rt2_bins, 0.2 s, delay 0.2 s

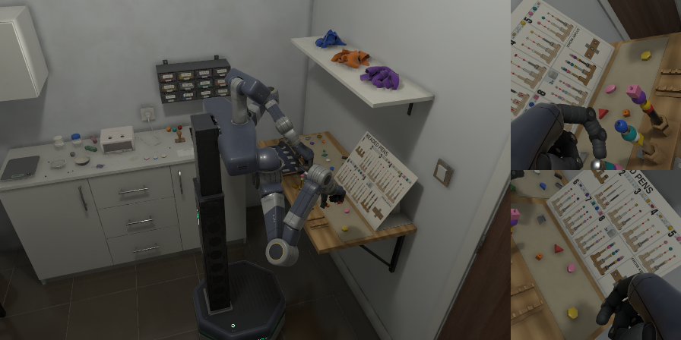R 320 -291 1066, 0 0 -100, 87 49 0, 13, tips 17 27 106, 18 66 108, 6 43 74, -10 40 66, -21 39 59. L 346 32 1016, 0 0 -100, -76 64 0, 0, tips 8 -36 106, 27 -56 108, 7 -44 73, -10 -40 65, -21 -41 59. Base. Camera -297 -1358 2062, 23 79 -57, 96 -28 0

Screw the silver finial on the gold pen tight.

0 128 128 128 128 128 128 220 128 128 128 128 128 128 128 128 128 128 128 128 128 128 128 128 128 128 128 128 128 238 133 129 128 124 127 128 128 128 128 128 128 128 128 128 128 128 128 128
